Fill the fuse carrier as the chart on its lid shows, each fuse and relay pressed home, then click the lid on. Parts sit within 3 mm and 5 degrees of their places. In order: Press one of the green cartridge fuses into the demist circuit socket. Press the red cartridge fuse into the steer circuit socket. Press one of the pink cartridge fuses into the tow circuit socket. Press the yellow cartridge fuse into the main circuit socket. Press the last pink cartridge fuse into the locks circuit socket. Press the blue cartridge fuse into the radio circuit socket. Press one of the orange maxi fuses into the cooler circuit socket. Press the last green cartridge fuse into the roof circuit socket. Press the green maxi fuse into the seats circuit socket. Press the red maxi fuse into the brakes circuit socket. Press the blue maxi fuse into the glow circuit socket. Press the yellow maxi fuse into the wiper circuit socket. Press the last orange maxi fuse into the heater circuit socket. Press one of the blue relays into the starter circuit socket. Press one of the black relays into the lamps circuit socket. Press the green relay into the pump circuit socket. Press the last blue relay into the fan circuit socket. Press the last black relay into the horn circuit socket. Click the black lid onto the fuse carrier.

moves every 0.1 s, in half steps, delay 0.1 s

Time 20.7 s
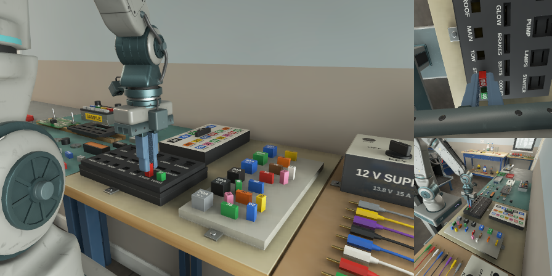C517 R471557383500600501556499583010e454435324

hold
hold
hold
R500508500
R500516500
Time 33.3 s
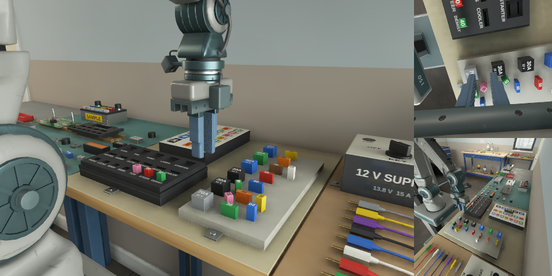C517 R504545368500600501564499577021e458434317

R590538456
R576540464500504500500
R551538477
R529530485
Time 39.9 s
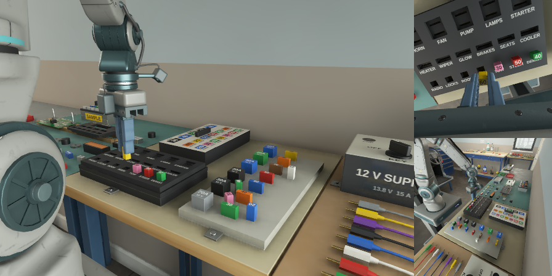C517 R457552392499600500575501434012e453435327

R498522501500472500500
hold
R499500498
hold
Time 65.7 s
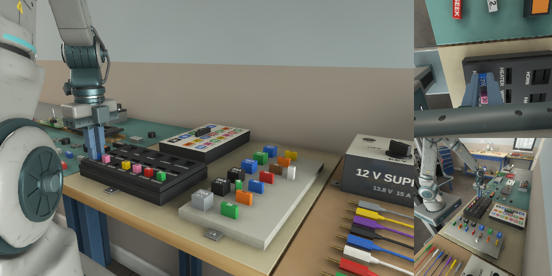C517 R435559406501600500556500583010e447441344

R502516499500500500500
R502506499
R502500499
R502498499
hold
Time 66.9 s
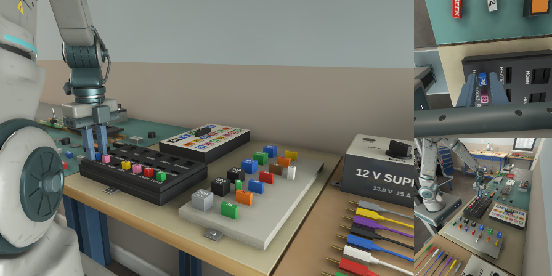C517 R436559406500600500556500583016e448440343

hold
hold
R503468498
R512440493
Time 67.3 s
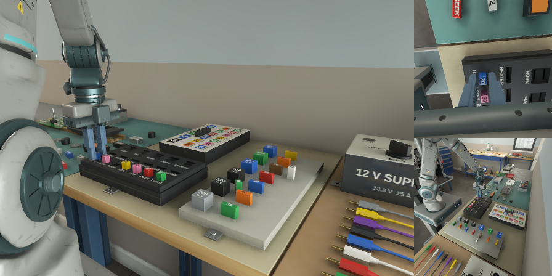C517 R436557406500600500556500583016e448440342

R542434477
R575456462
R597474452
R601486447
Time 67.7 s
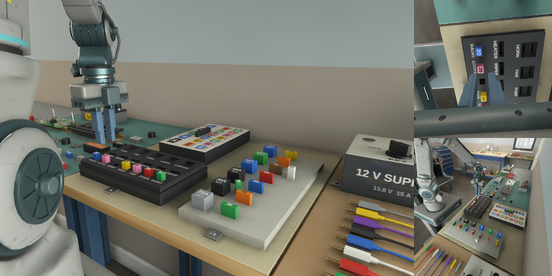C517 R448547400500600501556499583016e451436329

R603494446
R604498448
R604502448
R602504449
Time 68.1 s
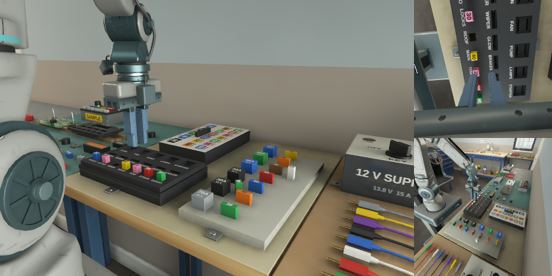C517 R469546389500600501556500583016e453434321

R602506449
R602508449
R601512447
R602514449
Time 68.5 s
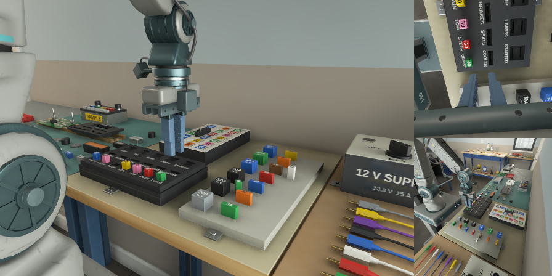C517 R489548378500600501556499583016e456434319

R602516449
R599520451
R589524454
R577526461
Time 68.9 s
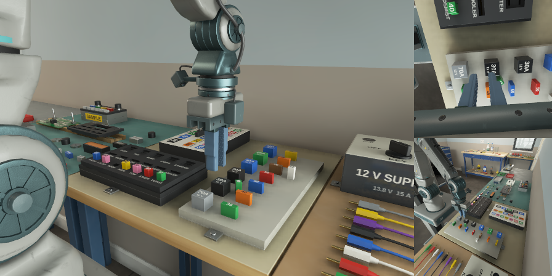C517 R509552368500600501556499583016e462435322

R554524473
R532522483
R515514494
R506508499
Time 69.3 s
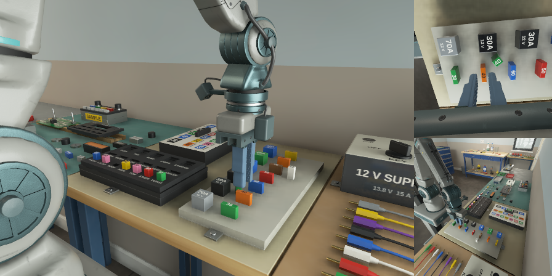C517 R517556364500600500556499583016e466437326

hold
hold
hold
hold
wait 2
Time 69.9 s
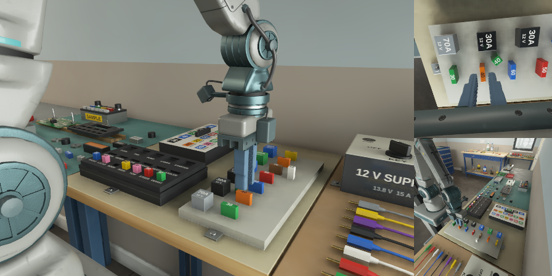C517 R517557364501600500556499583016e467437326

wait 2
R499516498
R499532498
R499534498
R498522501
R498510501
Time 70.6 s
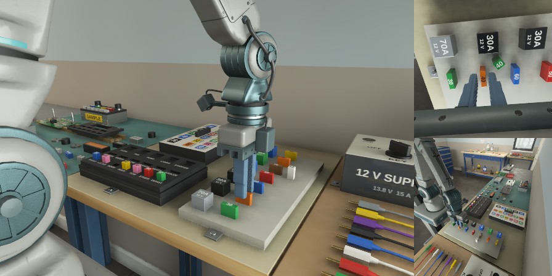C517 R517562364501600500556499583016e469438330

hold
hold
hold
R500500500500500500483
hold
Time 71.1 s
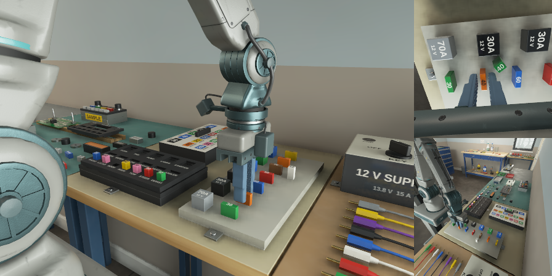C517 R517563364501600500556499583016e469438330

hold
R500502500
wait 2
R500468500
R493436504
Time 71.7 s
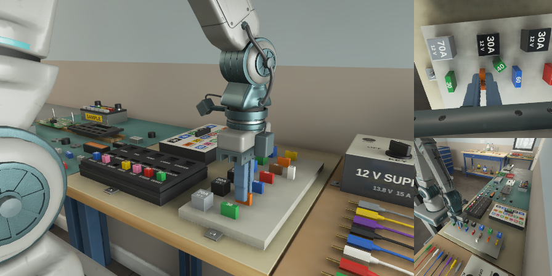C517 R517562364501600500556499583007e469438329

R473412518
R449416532
R427438550
R411466557
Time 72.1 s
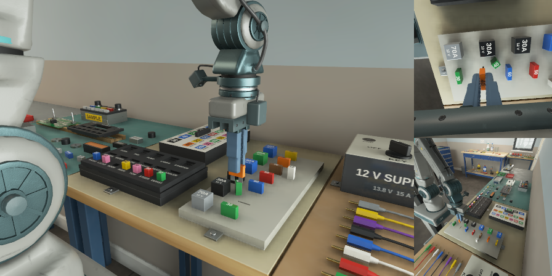C517 R510546369501600501556499583007e459434319

R403496564
R403516564
R414532555
R431540545
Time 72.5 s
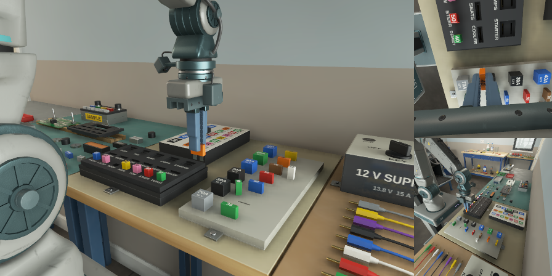C517 R491546381501600500556500583007e457434321

R456538528
R477532516
R492518507
R497508502
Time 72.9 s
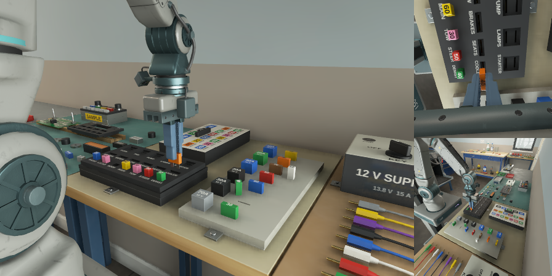C517 R483553387500600500556500583007e457436327

R500502500
hold
hold
hold
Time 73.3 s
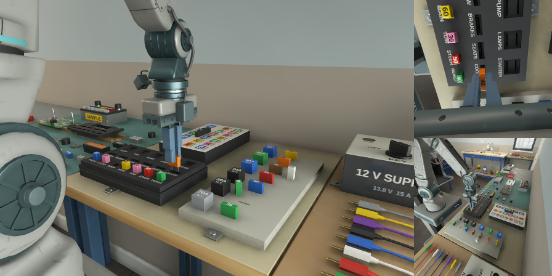C517 R483554387500600500556499583007e457436327

R500506500
R500512500
R500516500
R502514499
R502510499
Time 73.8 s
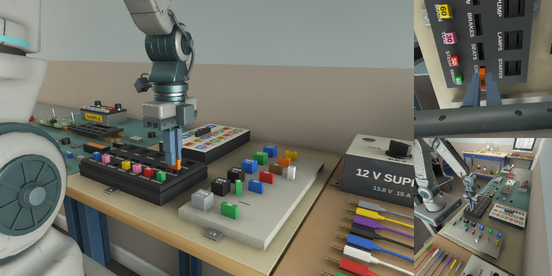C517 R483556387500600500556500583007e458436329

R500506500
hold
R500504500
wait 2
R500512500
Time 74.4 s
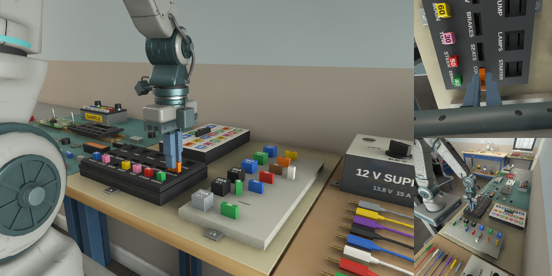C517 R483557387500600500556499583007e458436330

R500518500
R500522500
R500524500
R500526500
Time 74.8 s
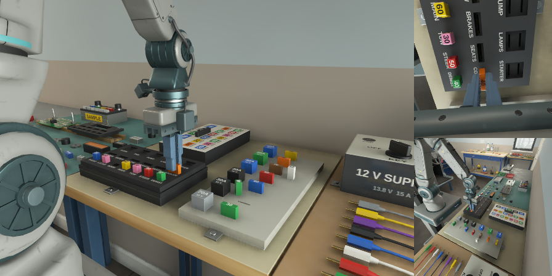C517 R483559387501600501556499583007e459437331

R500522500
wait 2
R500514500
R500506500
R500500500
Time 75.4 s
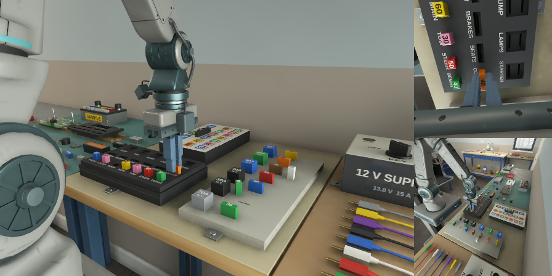C517 R483559387500600501556499583007e459437331

R500498500
R500496500
hold
hold
R500496500500500500510
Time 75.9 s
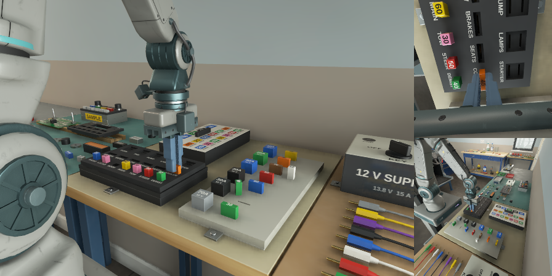C517 R483559387500600500556500583007e459437331

R500498500500500500507
hold
hold
hold
hold
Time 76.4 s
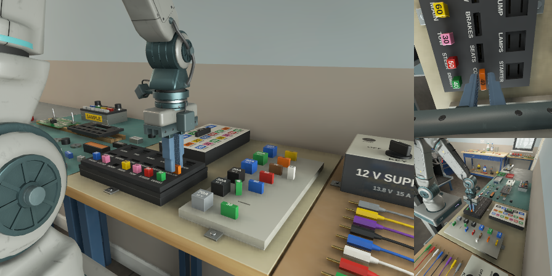C517 R483558387500600500556499583014e459437331

R505470497
R515442494500498500500
R535428484502486499500
R555442475500472500507
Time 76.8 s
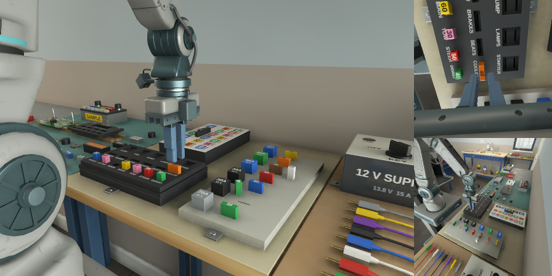C517 R486549386501600501553499585014e457435324

R574466468500458500500
R584490465498450501500
R585512463497446499500
R582526466499446498500
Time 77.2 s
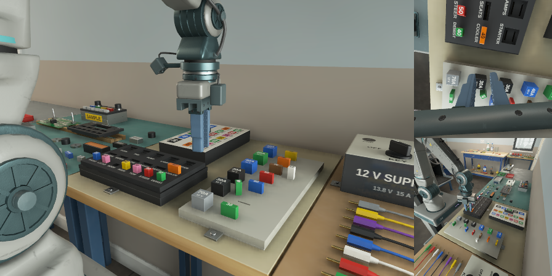C517 R502546379500600500524500597021e460435322

R572538469500452500500
R563544472500462500500
R543544482499476498500
R523534491
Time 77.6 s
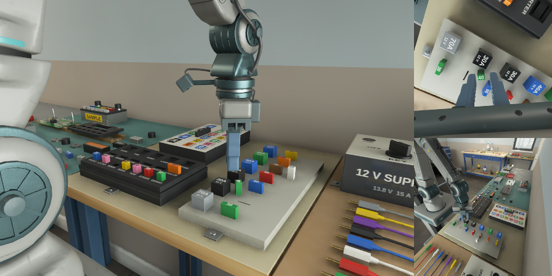C517 R514554373500600500497500600021e466437328

R507520496
hold
R502502499
hold
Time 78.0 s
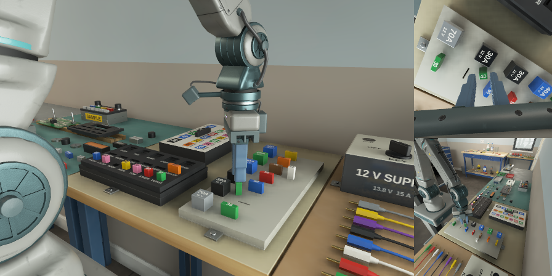C517 R515557373501600500496500600021e468438330

hold
R500512500
R498524501
R498528501
R501520502501500502500
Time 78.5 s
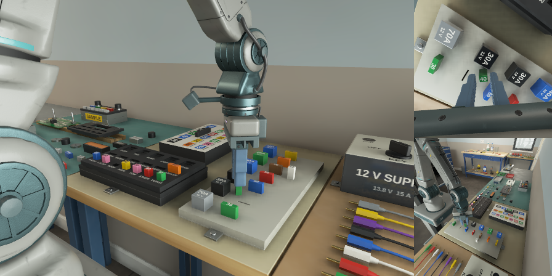C517 R515560373501600500496500600021e469438332

hold
hold
R500500500
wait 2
R500500500500500500478
